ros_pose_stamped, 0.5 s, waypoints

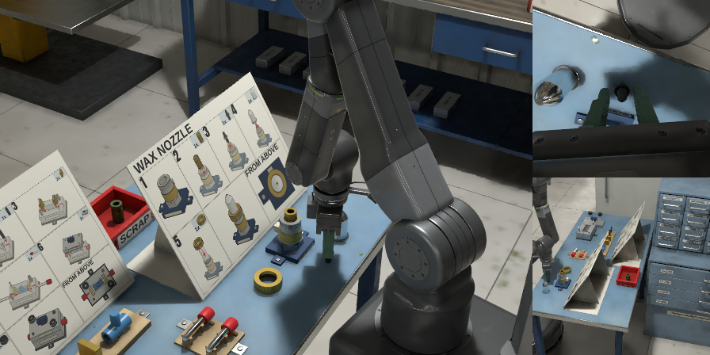R 340 -110 42, 0 0 -100, -54 84 0, 32. Base. Camera -357 892 1083, 53 -62 -58, -76 -65 -1
pose: {position: {x: 0.3400, y: -0.1099, z: 0.0424}, orientation: {x: 0.283, y: -0.959, z: 0.000, w: 0.000}}
gripper: {position: 0.0319}
base: {forward: 0.0000, left: 0.0000, turn_left: 0.000}

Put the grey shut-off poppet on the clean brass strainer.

pose: {position: {x: 0.3397, y: -0.1099, z: 0.0426}, orientation: {x: 0.282, y: -0.959, z: 0.000, w: 0.000}}
gripper: {position: 0.0000}
